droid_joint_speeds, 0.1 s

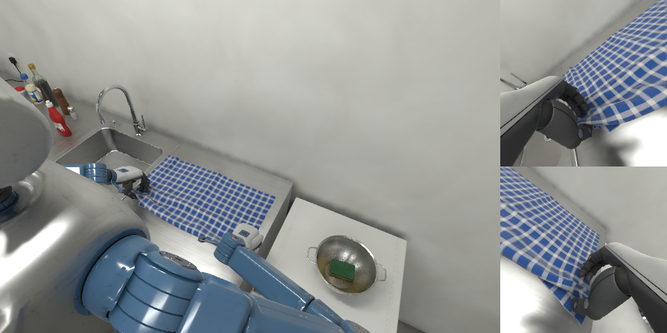R joints 27 54 -77 128 -1 -73 83, 485 -188 82, 2 1 -100, 100 0 2, 52, tips 21 30 177, 33 103 178, 9 103 178, -14 57 94, -31 55 85. L joints -7 65 -32 122 13 -51 60, 513 381 82, 0 -1 -100, -100 -1 0, 26, tips 23 -50 173, 33 -100 177, 9 -95 175, -14 -57 90, -30 -56 81. Torso joints 636. Camera -10 -437 1149, 63 29 -72, 45 -89 3

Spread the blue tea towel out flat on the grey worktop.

[-0.01, 0.00, 0.00, 0.03, -0.01, -0.03, 0.00, 0.61, 0.000, 0.000, 0.000, 0.000, 0.000, 0.000, 0.000, 0.000, 0.000, 0.000, 0.000, 0.000, 0.000, 0.000, 0.000, -0.05, 0.02, 0.01, 0.03, -0.03, 0.00, 0.03, 0.62, 0.000, 0.000, 0.000, 0.000, 0.000, 0.000, 0.000, 0.000, 0.000, 0.000, 0.000, 0.000, 0.000, 0.000, 0.000, 0.000]
